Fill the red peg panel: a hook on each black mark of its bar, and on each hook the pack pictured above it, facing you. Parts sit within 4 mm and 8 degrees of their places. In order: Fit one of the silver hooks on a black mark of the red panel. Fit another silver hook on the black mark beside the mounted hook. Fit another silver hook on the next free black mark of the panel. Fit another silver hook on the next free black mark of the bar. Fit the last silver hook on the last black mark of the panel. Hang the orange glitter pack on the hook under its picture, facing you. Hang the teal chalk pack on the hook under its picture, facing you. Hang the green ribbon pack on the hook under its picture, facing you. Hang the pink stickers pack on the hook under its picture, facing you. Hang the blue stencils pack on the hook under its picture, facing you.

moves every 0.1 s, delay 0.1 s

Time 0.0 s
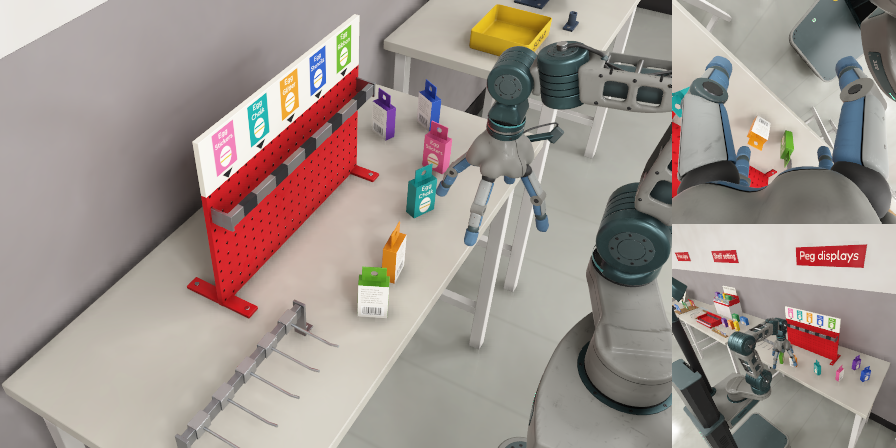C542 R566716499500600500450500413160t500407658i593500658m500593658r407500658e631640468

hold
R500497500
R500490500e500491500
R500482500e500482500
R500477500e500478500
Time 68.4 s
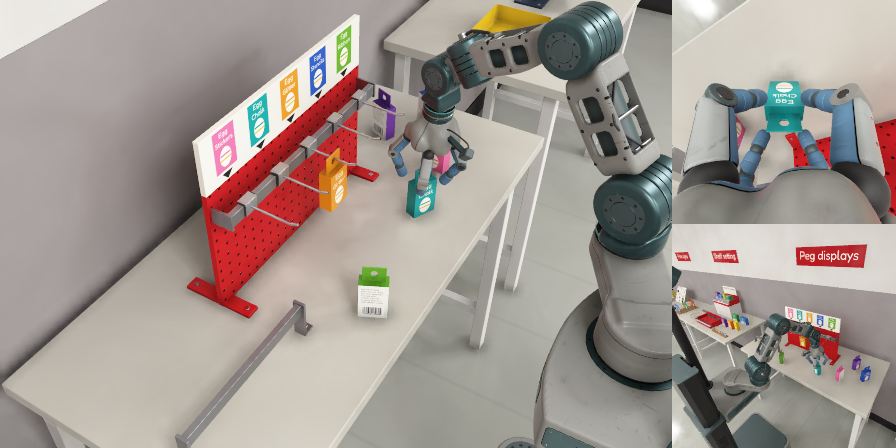C542 R544744555492599511402490519066t500458658i543500658m500543657r457500657e590638503

R500510500
Rt500505500i495500500m500495500r505500500
Rt500505500i495500500m500495500r505500500
Rt500505500i495500500m500495500r505500500
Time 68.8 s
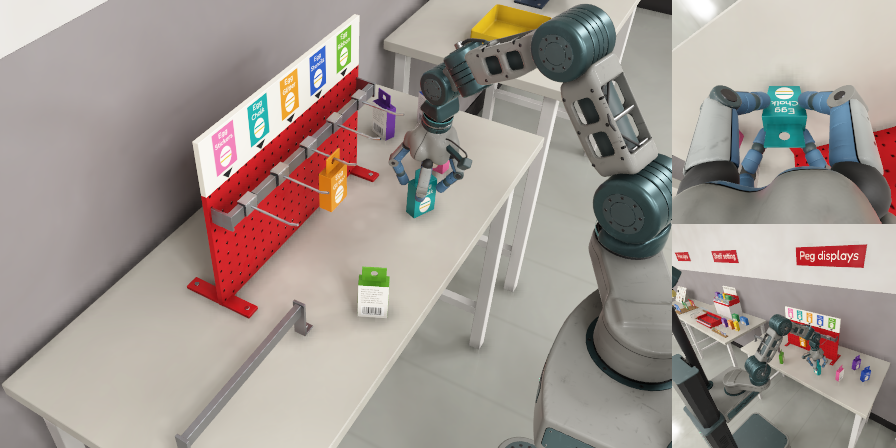C542 R544748555492599511402490520056t500463658i538500658m500538657r462500657e588640505

Rt500505500i495500500m500495500r505500500
Rt500505500i495500500m500495500r504500500
Rt500505500i495500500m500495500r504500500
Rt500500499i494500500m500498500r499500500
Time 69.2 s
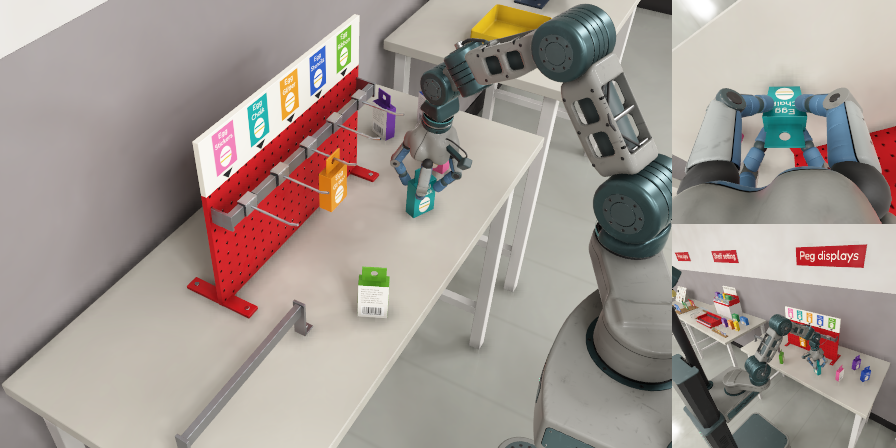C542 R544747555492599512402490520045t500469658i532500658m500533658r467500657e588640505

Rt500502499i496500499m500496499r503500499
Rt500506498i493500497m500492497r509500497
Rt500509497i489500495m500487495r514500495
R500498500i488500495
R500489499
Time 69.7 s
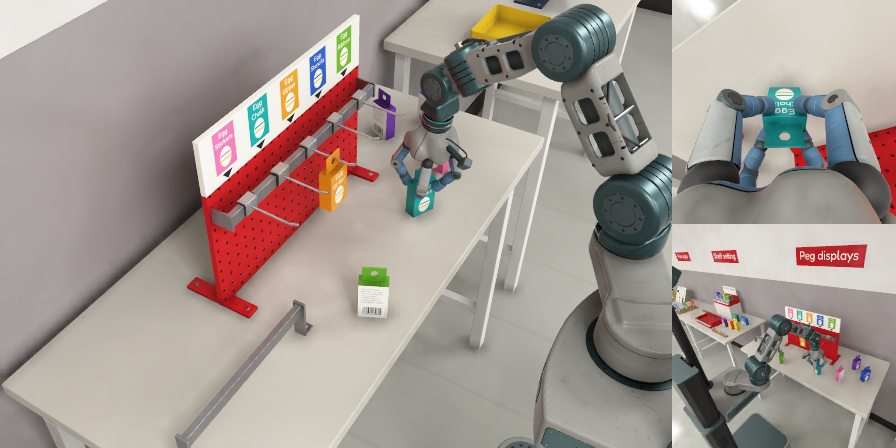C542 R544747555492599511402490520041t500471657i530500657m500531657r469500657e588640505

R498479496500499500500
R494475482500497499500e508490484
R488477467500494499500
R484480455500492499500
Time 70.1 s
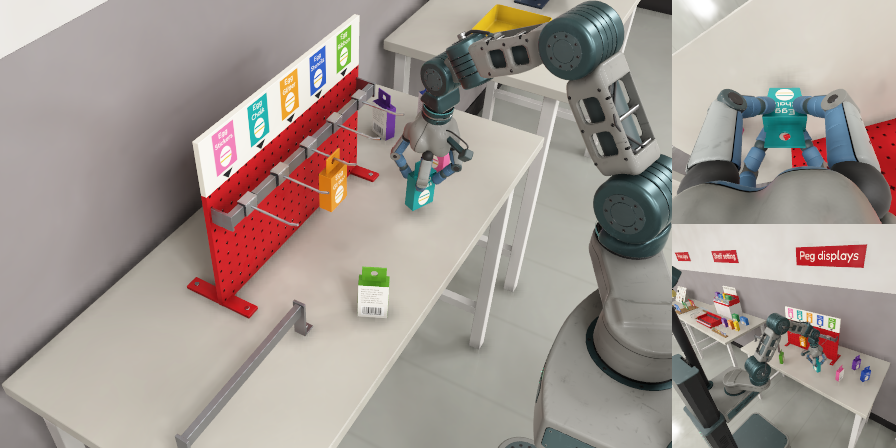C542 R542740552493599511402491518040t500471657i529500657m500530657r469500657e590637501

R481482449499492499500
R481483447499491499500
R482483446499491499500
R481482446498491499500
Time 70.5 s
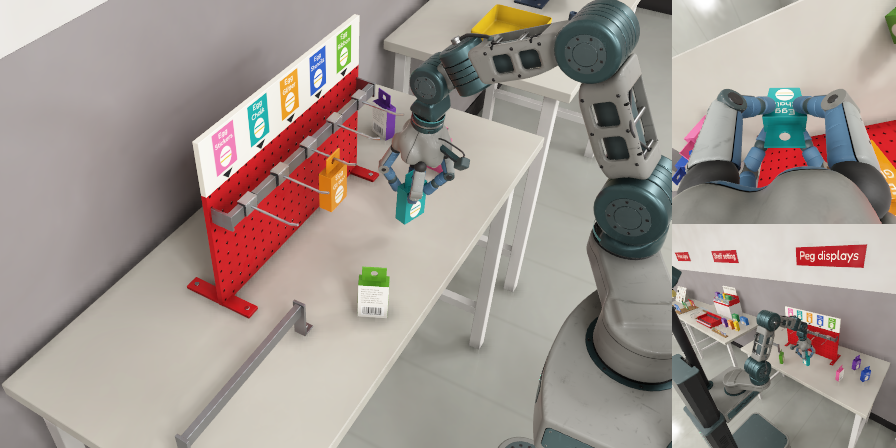C542 R535732531492599511401492506040t500471657i529500657m500530657r469500657e592631489

R478482447498491499500
R473482451499490499500
R466482456499490499500
R458482466498490499500
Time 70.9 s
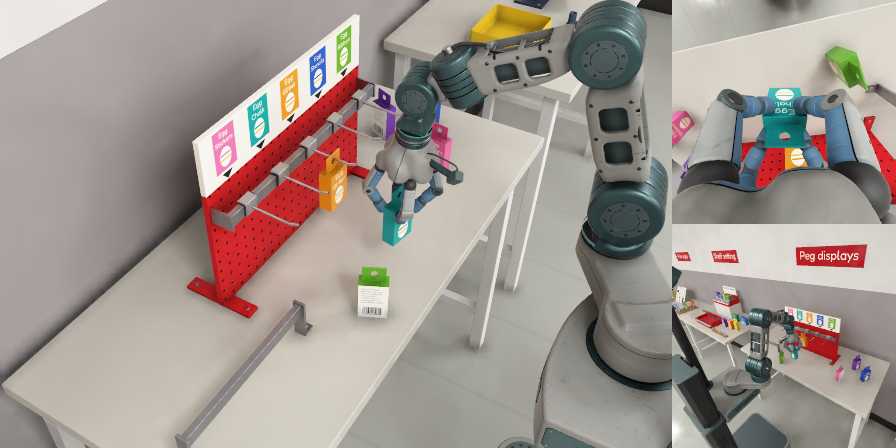C542 R526724508492599508401493492040t500471657i529500657m500530657r469500657e591627480

R453482476498491499500
R455486487499493500500
R461490495500495500500
R472494503
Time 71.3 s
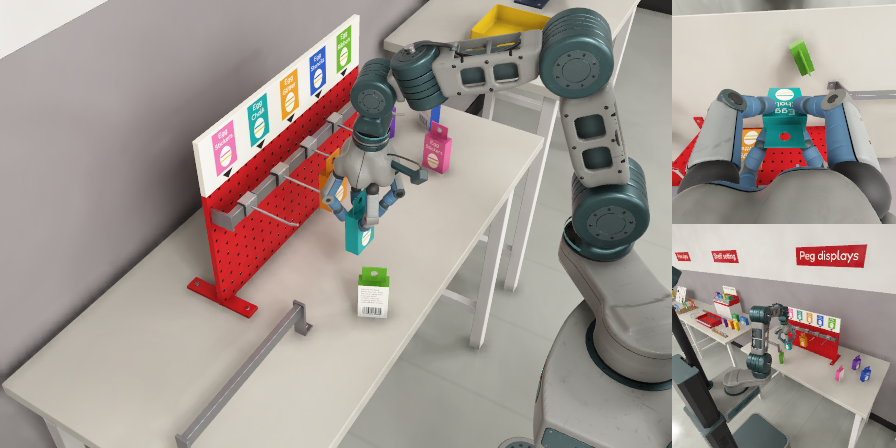C542 R507717497492600506402494479040t500471657i529500657m500530657r469500657e578629477

R482498507
R491500506
R496500504
hold
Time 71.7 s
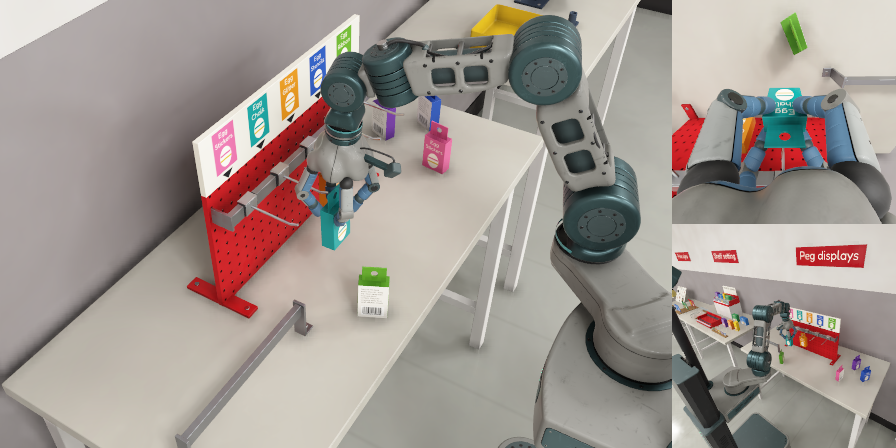C542 R498716499493600505403494477040t500471657i529500657m500530657r469500657e570632478

R499499501
hold
hold
hold
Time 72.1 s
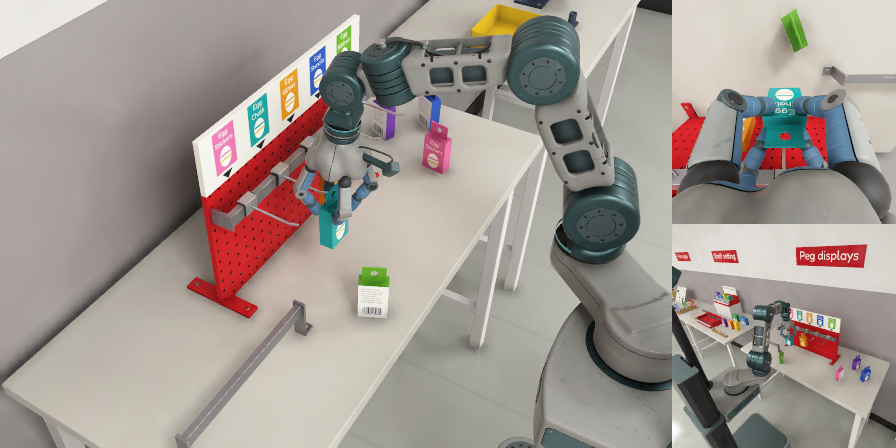C542 R497715499492600505403494477040t500471657i529500657m500530657r469500657e570632478

R495502504500500501500t500506498m499489496
R490503508501500502500m499488496
R488504509501499502500m499488496
R488504508502500503500m499489496e494507504
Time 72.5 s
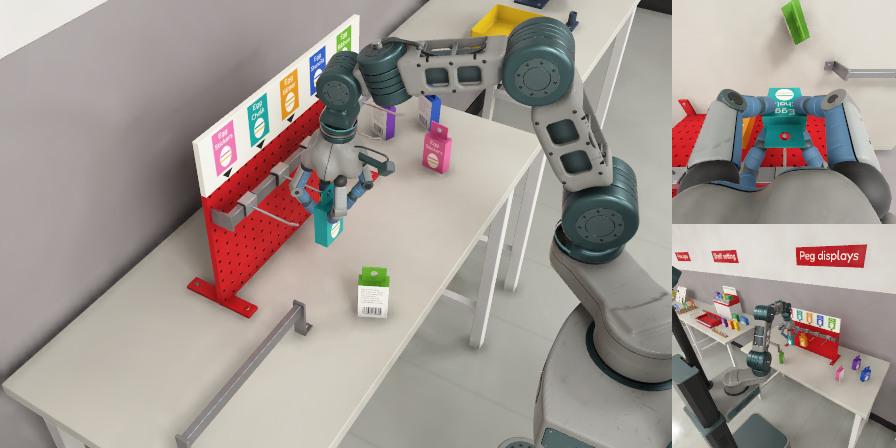C542 R495716501491599506403492477040t500471657i529500657m500530657r469500657e569633479

R486503509502500503500m499489496
R485502510m499489496
R483500510m499489496
R484500509m499489496
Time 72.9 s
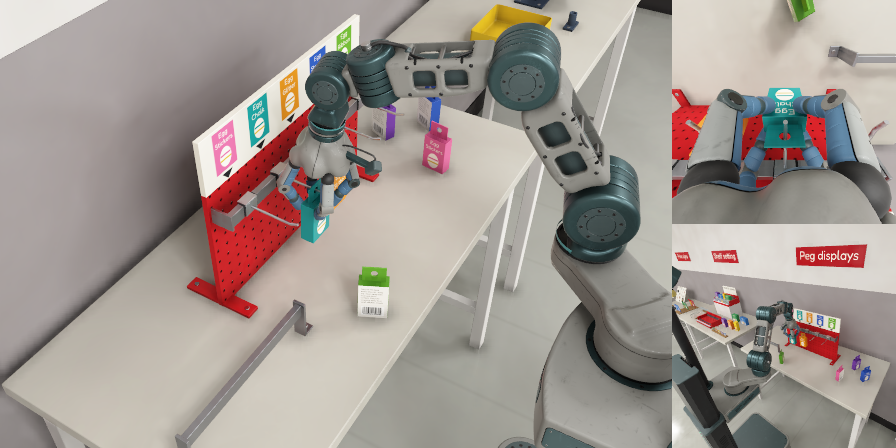C542 R488717505488599508403490476040t500471657i529500657m500530657r469500657e564636480

R489501507m498489495
R493503504m498489495
Rm498489496
Rm498489496
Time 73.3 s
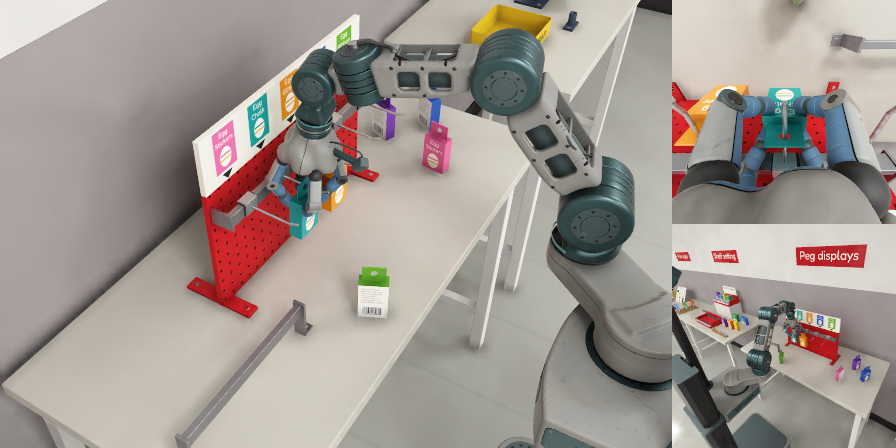C542 R484718508488599508403490477039t500471657i529500657m500530657r470500657e559639482

Rm498489496
Rm498489496
Rt500505498i492500496m499492497r508500497
Rt500502499i497500499m500497499r503500499
Rt500499500i501500500m500501500r499500500
Rt500497500i503500500m500503500r497500500
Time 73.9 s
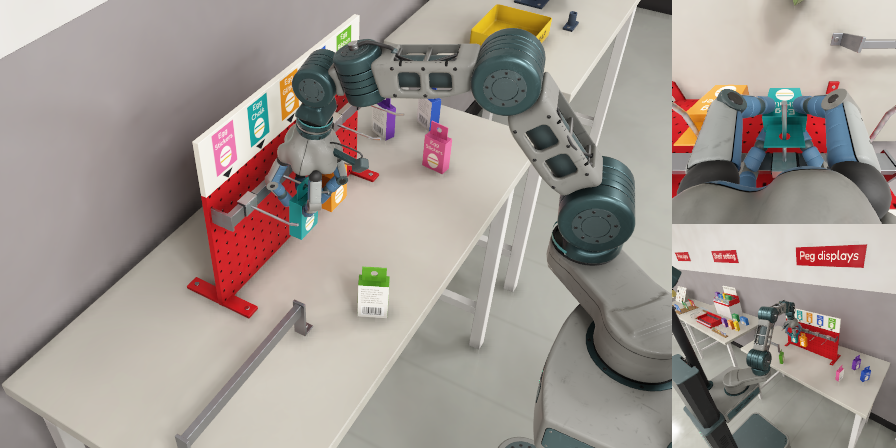C542 R484718508488599508403490477041t500470657i530500657m500531657r469500657e559638482

Rt500495500i505500500m500505500r495500500
Rt500487500i513500500m500513500r487500500
Rt500488500i513500500m500515500r486500500
Rt500493500i508500500m500515500r486500500
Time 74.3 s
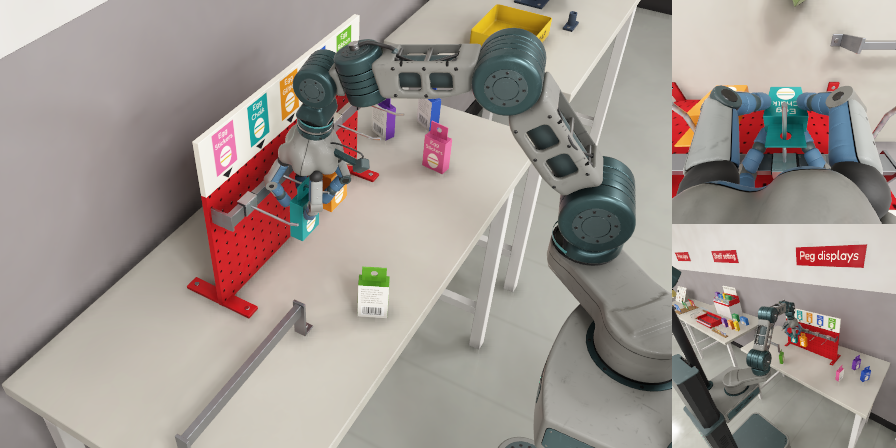C542 R485718508488599508403490476057t500461657i539500657m500537657r462500657e560638482

Rt500499500i502500500m500512500r489500500
Ri499500500m500510501r491500501
hold
hold
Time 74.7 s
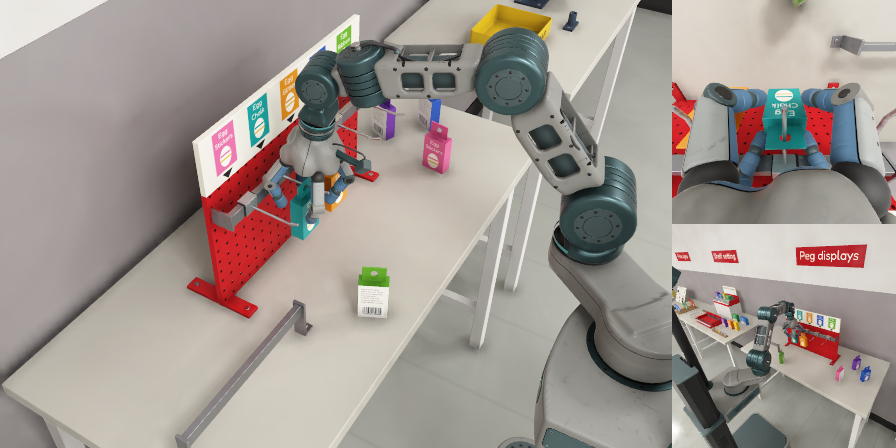C542 R485718507487599508403490476068t500457657i543500657m500545657r454500657e560638481

Rm500506501
Rm500505501
Rr496500501
R497500503m500504500
Rm500503500r497500500
R498500502500500500500r498500500
R499500501501500502500m500502500r499500500
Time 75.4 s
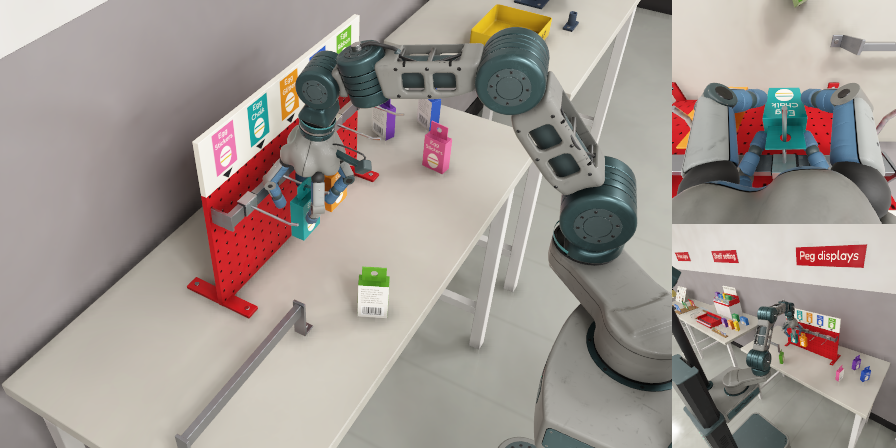C542 R485718507487599509403489476069t500457657i543500657m500546658r453500658e560638481

R499498501502500503500
R500494500502500504500m500500501r499500500
R501487499502500504500r501500500
R502479499503500504500m500496500r504500500
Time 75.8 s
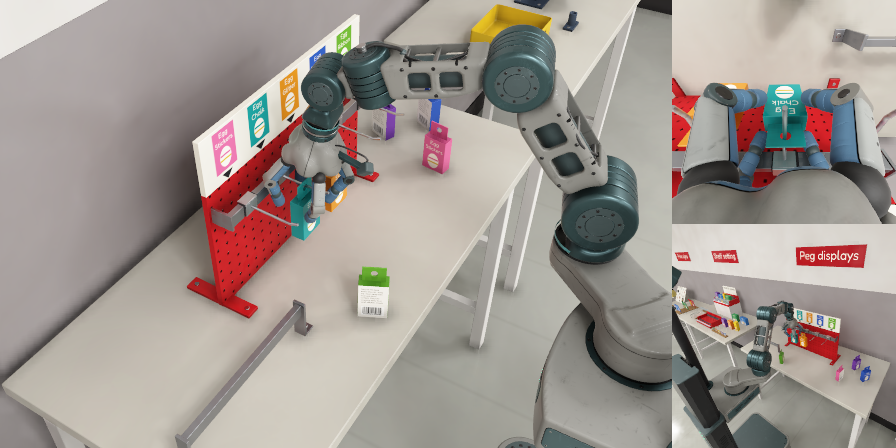C542 R485717508482598511404485476071t500457657i543500657m500547658r453500658e564636480

R501474500503500505500m500496499r505500500
R502473499502500504500
R506476496502497502500
R511480490502492500500m500499500
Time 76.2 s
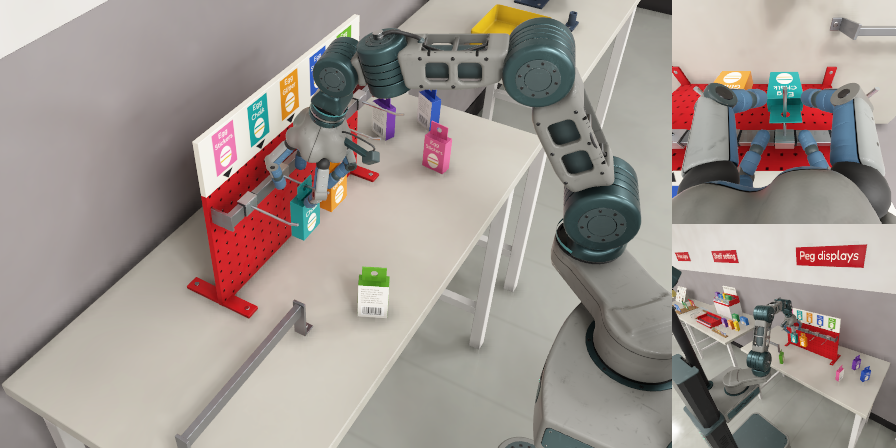C542 R485707507476596515405480475067t500457657i543500657m500544657r457500658e569632478

R517488482502480496500
R522495477503467492500
R523501474503460490500
R523505474502458490500
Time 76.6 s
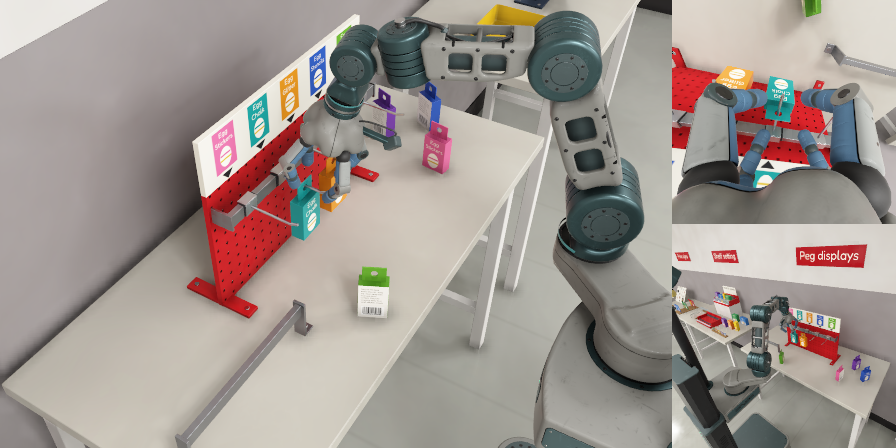C542 R492701500476596512416486448066t500457657i543500657m500543657r458500658e577629476

R522515480502458491500
R520524485501457493500
R518529488499457495500
R518531490498457496500
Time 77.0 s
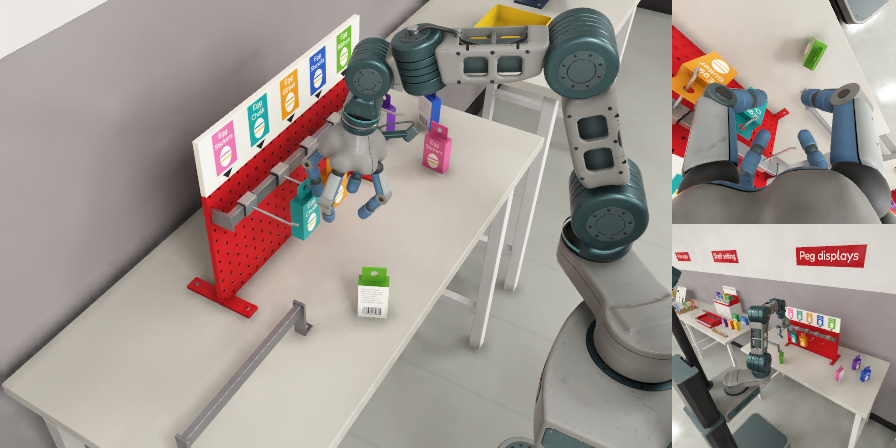C542 R502707491484599503462496408066t500457657i543500657m500543657r458500658e581628476

R518532490497457497500
R517532489497458498500e498508509
R517530490497460498500e497509508
R516527491498464498500
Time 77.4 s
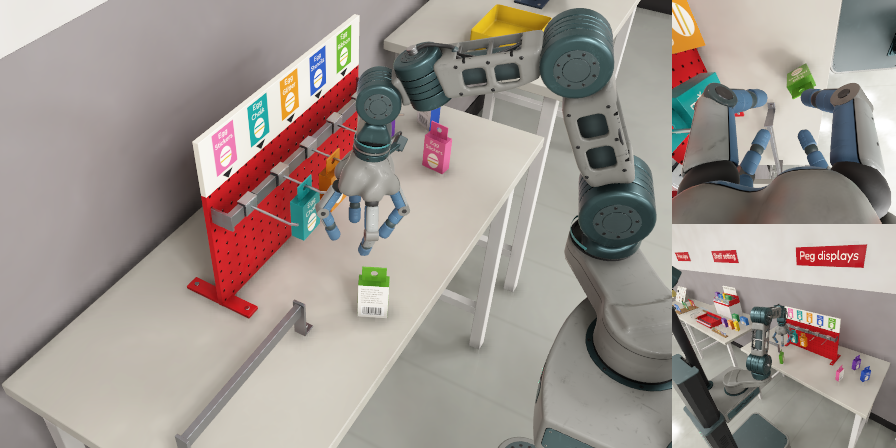C542 R509721486491599491524494403066t500457657i543500657m500543657r458500658e581630480

R510520493498473499500
R506512495499483499500
R504505498499491500500
R502503500500496500500
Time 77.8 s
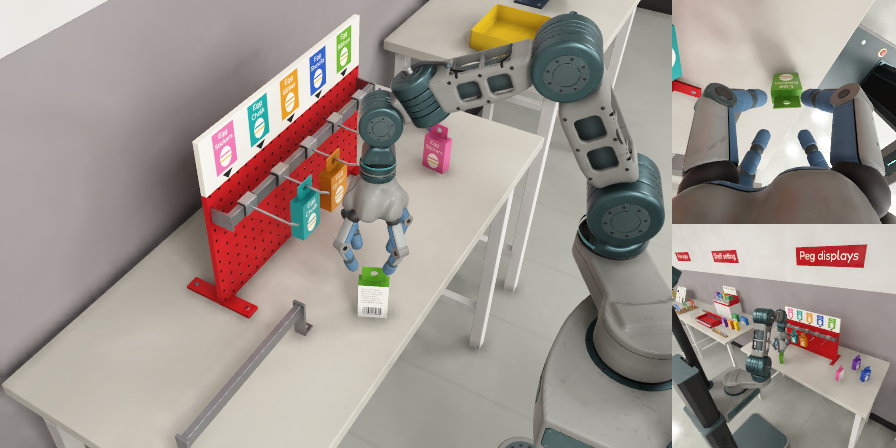C542 R514730483498599486561490422066t500457657i543500657m500543657r458500658e579633481

hold
R500500500
hold
hold
hold
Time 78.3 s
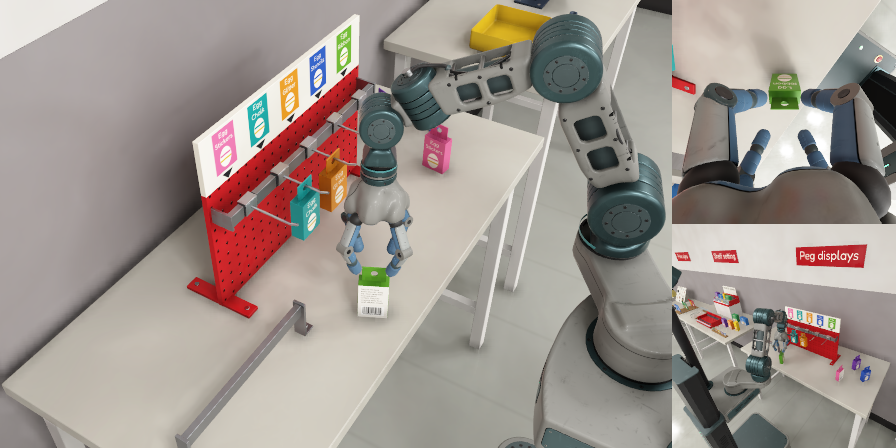C542 R515731483499599486564490424066t500457657i543500657m500543657r458500658e579633481

R500510500
R501521500
R501530499
R501534499
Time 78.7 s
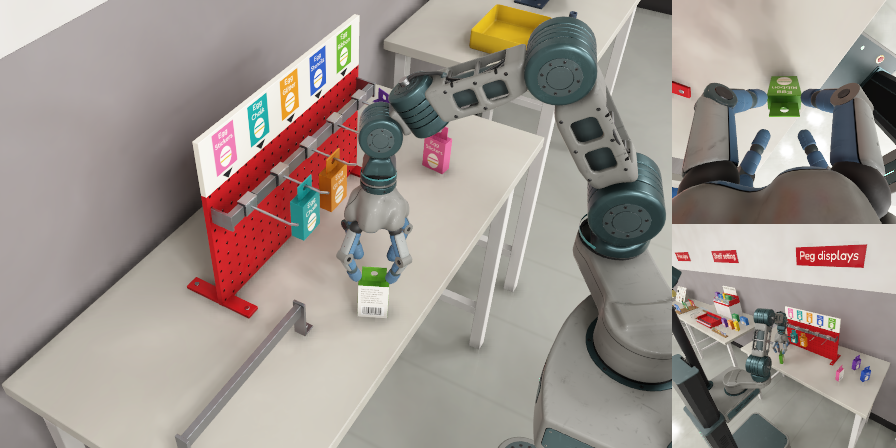C542 R515737483499599486564490424066t500457657i543500657m500543657r458500658e577634481

R500529500500500500500
R500520500t500504500i495500500m500495500r505500500
R500509500
Rt500504500i495500500m500495500r505500500
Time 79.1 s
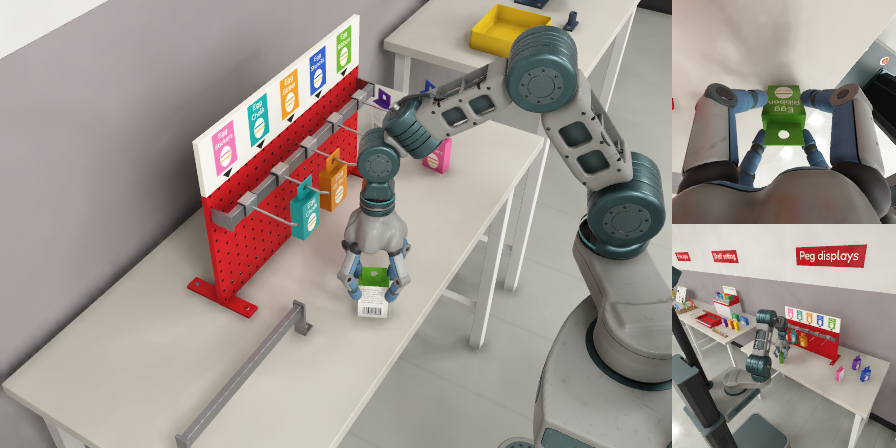C542 R515748483499599486564490424062t500460657i541500657m500541657r460500658e571638482

Rt500504500i495500500m500495500r505500500
R500500500t500504500i495500500m500495500r505500500
Rt500504500i495500500m500495500r505500500
Rt500504500i495500500m500495500r505500500
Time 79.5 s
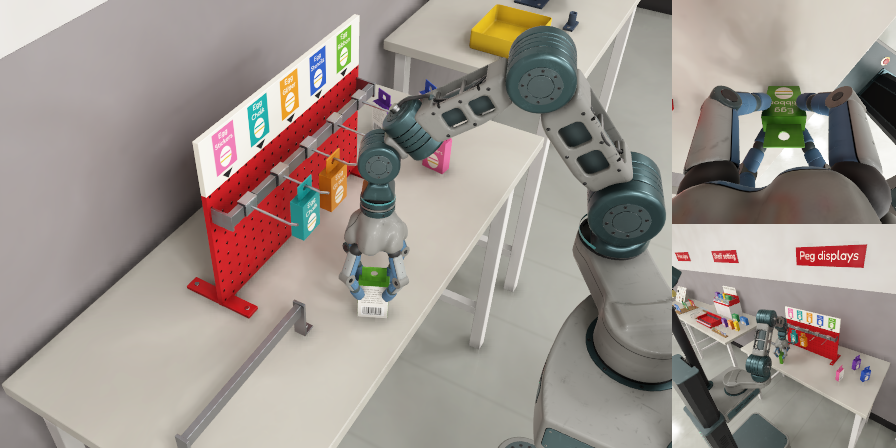C542 R515748483499599486564490424051t500465657i535500657m500535657r466500658e571638482

Rt500504500i495500500m500495500r505500500
Rt500504500i495500500m500495500r505500500
Rt500501500i497500499m500497499r503500499
Rt500503499i493500497m500493497r508500497
Rt500506497i488500495m500488495r512500495
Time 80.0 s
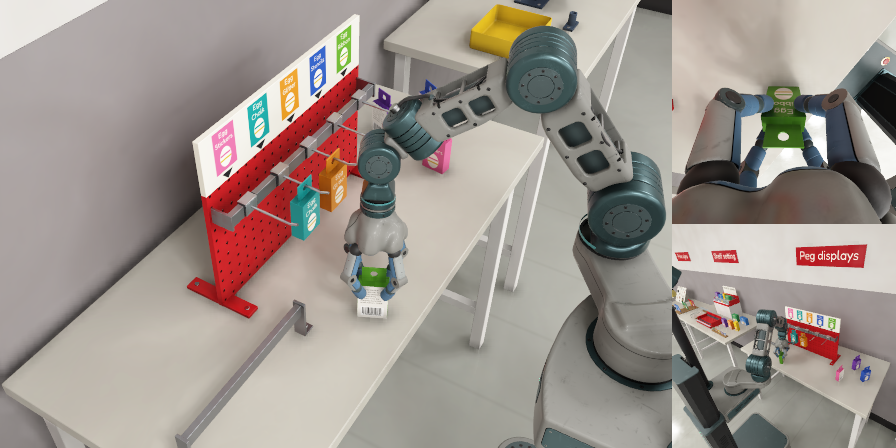C542 R515748483499599486564490424044t500468657i531500658m500531658r469500658e571638482

R500498500t500507497r512500495
R501488501
R503478503500503500500
R511476513500512499500r510500496
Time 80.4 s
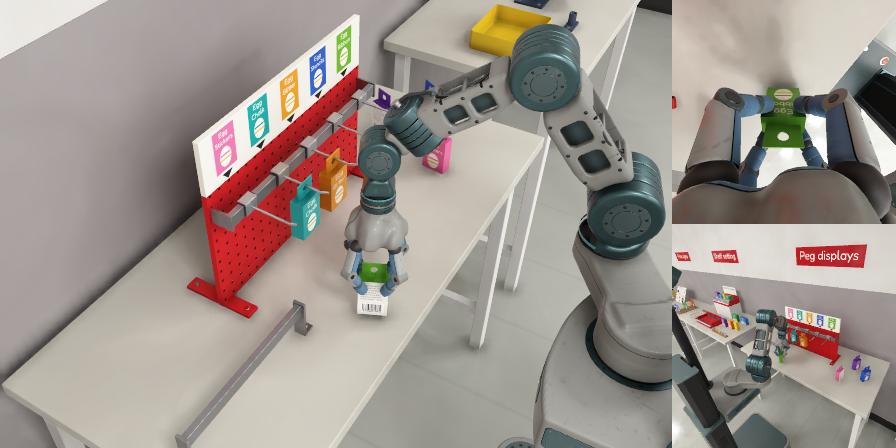C542 R515744483499599486564490423041t500469656i530500657m500530657r471500657e572637482

R520479525501521499500
R528482536502530498500
R533483542502536498500
R535483544502538497500
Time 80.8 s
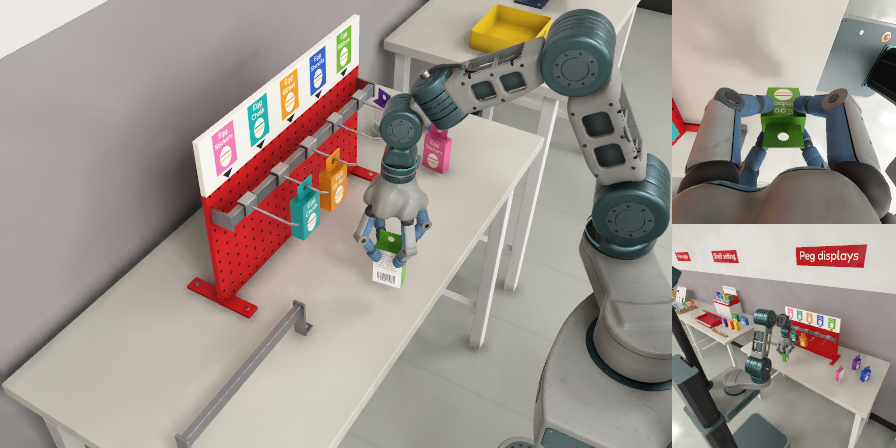C542 R525736495496599489533491406041t500469656i530500657m500529657r471500657e583632484

R535483544502538497500
R535484544502538497500
R534484544502538498500
R531483545502538499500e523499506
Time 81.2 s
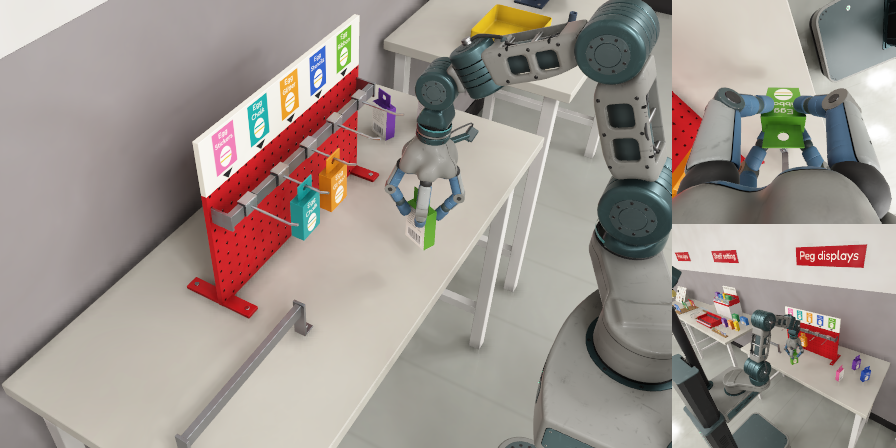C542 R540728514495600494476493403041t500469656i530500657m500529657r471500657e597629486

R525483546501538500500
R512485548501538500500
R496486551501538501500
R485486552501537501500
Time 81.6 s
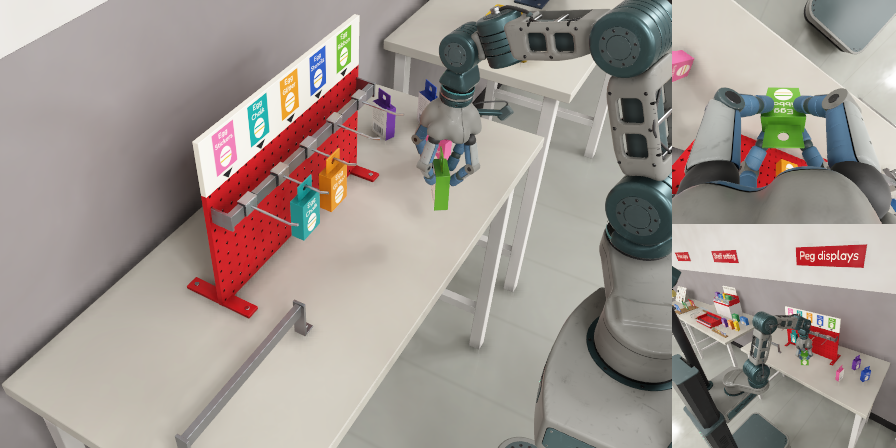C542 R548721535493600500427495432041t500469656i530500657m500529657r471500657e603629490

R483487550501535501500
R481490542501527501500
R480493533501519501500
R481495522501510501500
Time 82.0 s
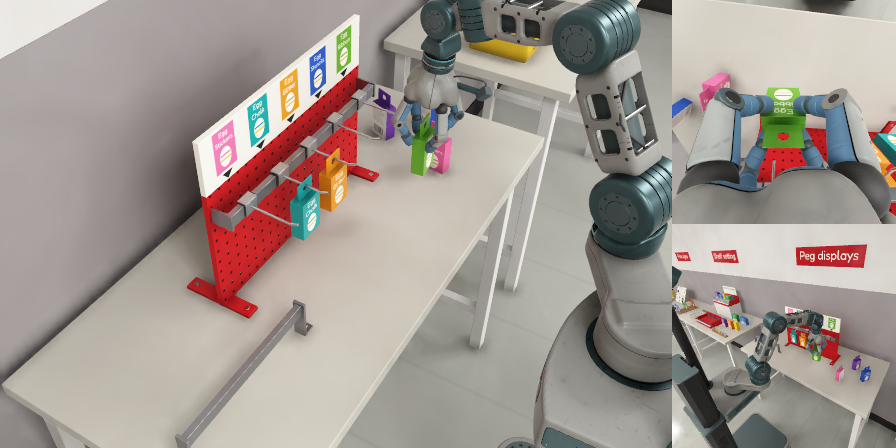C542 R540716554492600503405494471041t500469656i530500657m500529657r471500657e594633499

R484498513
R490499506
R495500502i488499495m501490496r509499496
R498500501501500500500i488499495m501490496r509499496
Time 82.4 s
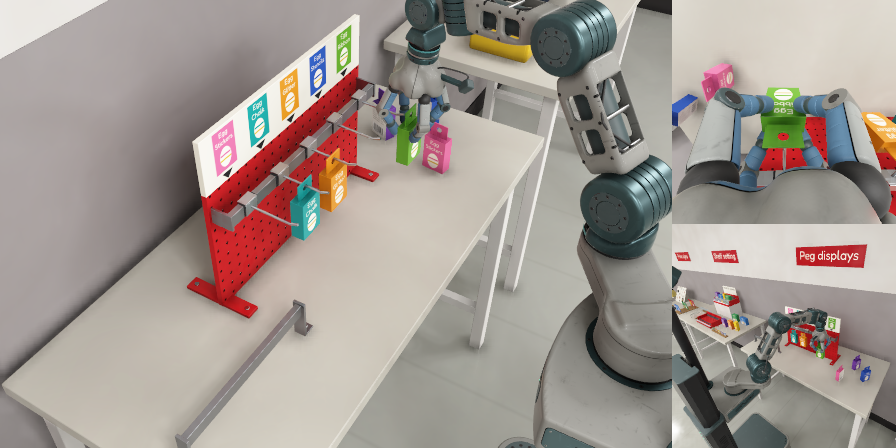C542 R535715560492600504403493477041t500469656i530500657m500529657r471500657e587637504

Ri489499495m501490496r510499496
Ri489499496m501491497r510499497
Ri489499496m501491497r510499497
Ri489499496m502491497r510499497
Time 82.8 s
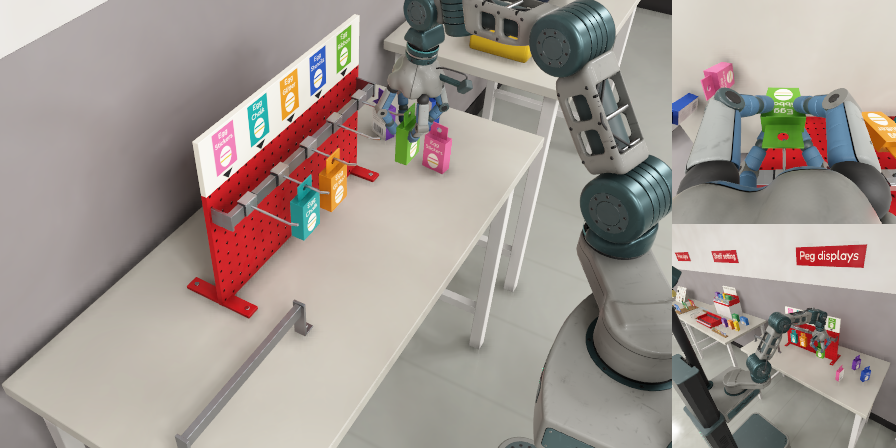C542 R535716560492600505403493477041t500469656i530500657m500529657r471500657e587637504

Ri489499496m502490496r510499496
R499500500i489499496m502490496r510499496
R495501502501499501500i489499496m502490497r510499496
R489503505501498502500i489499496m502491497r510499496
R487504507502499503500i489499496m502491497r510499496
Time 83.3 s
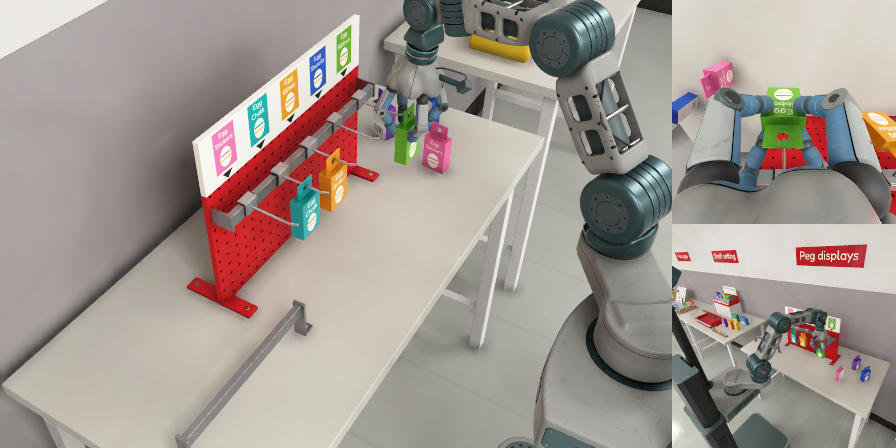C542 R534716560491599505403493476041t500469656i530500657m500529657r471500657e586638504

R487504508502500504500i489499496m502490496r510499496
R486502508i489499496m502490496r510499496
R485501509501500501500i489499496m502490496r509499496
R483501510i489499496m502491497r509499497
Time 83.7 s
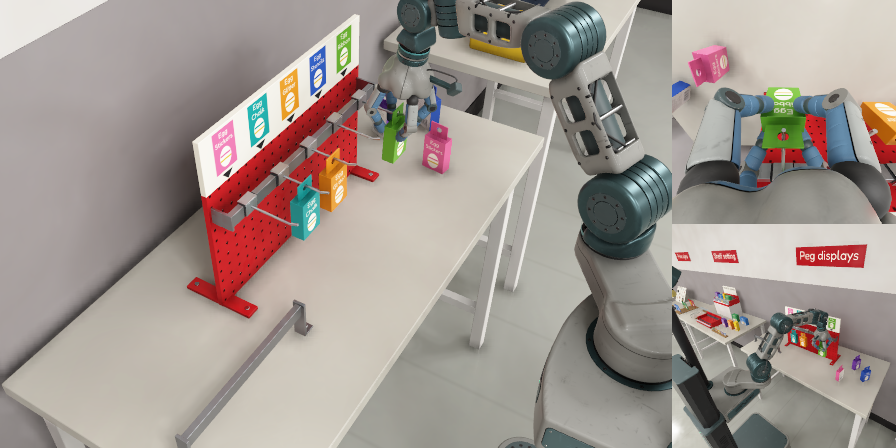C542 R528717564487599507404489475041t500469656i530500657m500529657r471500657e584640506

R484500509i489499496m502491497r509499497
R489501507i488499496m502491497r509499497
R494503504i488499496m502491497r510499497
R498502502i488499495m502491496r510499496
